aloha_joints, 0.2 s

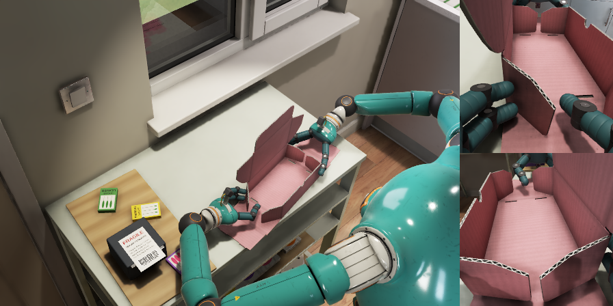R joints 62 64 -51 97 140 -50 6, 473 -77 46, -8 93 -36, 100 8 -1, 126, tips 0 -81 142, 12 72 147, -12 73 147. L joints 46 71 -38 100 140 -52 4, 463 160 37, 4 -92 -38, -100 -4 1, 42, tips 0 32 146, 12 -29 145, -12 -25 145. Torso joints 411. Base. Camera -142 800 1242, 49 -45 -75, -66 -75 2
[0.809, 1.242, -0.656, 1.737, 2.444, -0.908, 0.064, 0.33, 0.000, 0.032, 0.146, 0.012, -0.029, 0.145, -0.012, -0.025, 0.145, 1.081, 1.113, -0.894, 1.686, 2.436, -0.876, 0.107, 1.00, 0.000, -0.081, 0.142, 0.012, 0.072, 0.147, -0.012, 0.073, 0.147, 0.411, 0.000, 0.000, 0.000]

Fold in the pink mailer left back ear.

[0.814, 1.237, -0.661, 1.742, 2.439, -0.907, 0.067, 0.51, 0.000, 0.048, 0.146, 0.012, -0.036, 0.146, -0.012, -0.037, 0.146, 1.080, 1.112, -0.896, 1.693, 2.433, -0.860, 0.114, 1.00, 0.000, -0.077, 0.144, 0.012, 0.074, 0.146, -0.012, 0.074, 0.146, 0.411, 0.000, 0.000, 0.000]
